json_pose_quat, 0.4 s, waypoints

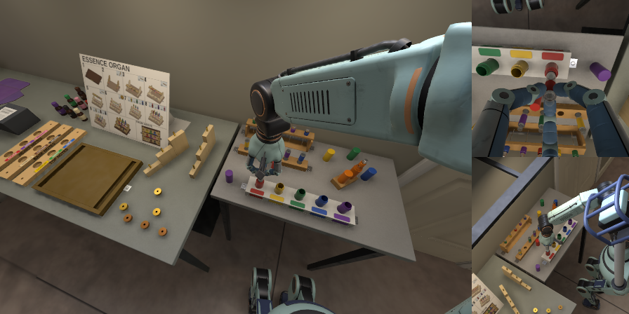R 346 189 137, 1 -3 -100, 59 81 -2, 12, tips 0 -15 146, 12 6 146, -13 7 146. Base. Camera 49 222 592, 58 10 -81, 16 -99 0
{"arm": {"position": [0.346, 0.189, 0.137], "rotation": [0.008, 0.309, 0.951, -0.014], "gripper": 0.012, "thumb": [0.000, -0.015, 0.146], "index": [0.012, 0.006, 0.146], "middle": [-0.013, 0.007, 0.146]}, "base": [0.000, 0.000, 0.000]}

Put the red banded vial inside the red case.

{"arm": {"position": [0.346, 0.189, 0.102], "rotation": [0.008, 0.308, 0.951, -0.013], "gripper": 0.000, "thumb": [0.000, -0.004, 0.141], "index": [-0.001, -0.003, 0.138], "middle": [0.001, 0.000, 0.138]}}
